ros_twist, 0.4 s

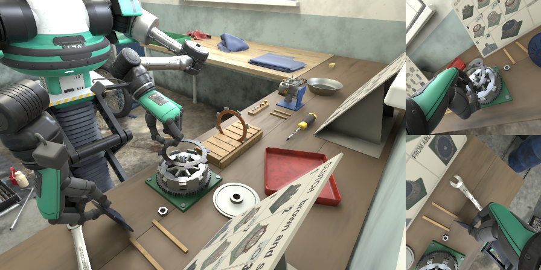R 523 -137 90, 7 66 -74, -1 -75 -67, 0, tips 16 42 123, 17 54 124, 7 45 63, -10 43 56, -22 42 51. L 467 73 91, 11 1 -99, -98 -19 -11, 5, tips 18 -32 106, 18 -60 108, 7 -45 63, -10 -43 56, -22 -42 51. Base. Camera 858 -232 436, -56 63 -54, 75 67 0

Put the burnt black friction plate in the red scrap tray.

right_twist: {linear: {x: 0.000, y: 0.000, z: 0.000}, angular: {x: 0.00, y: 0.00, z: 0.00}}
right_gripper: {position: 0.000}
right_thumb: {thumb_x: 0.000, thumb_y: 0.000, thumb_z: 0.000}
right_index: {index_x: 0.000, index_y: 0.000, index_z: 0.000}
right_middle: {middle_x: 0.000, middle_y: 0.000, middle_z: 0.000}
right_ring: {ring_x: 0.000, ring_y: 0.000, ring_z: 0.000}
right_little: {little_x: 0.000, little_y: 0.000, little_z: 0.000}
left_twist: {linear: {x: 0.042, y: 0.030, z: 0.133}, angular: {x: 0.00, y: 0.01, z: 0.09}}
left_gripper: {position: 0.000}
left_thumb: {thumb_x: 0.000, thumb_y: 0.000, thumb_z: 0.000}
left_index: {index_x: 0.000, index_y: 0.002, index_z: 0.001}
left_middle: {middle_x: 0.000, middle_y: 0.000, middle_z: 0.000}
left_ring: {ring_x: 0.000, ring_y: 0.000, ring_z: 0.000}
left_little: {little_x: 0.000, little_y: 0.000, little_z: 0.000}
cmd_vel: {linear: {x: 0.000, y: 0.000}, angular: {z: 0.000}}
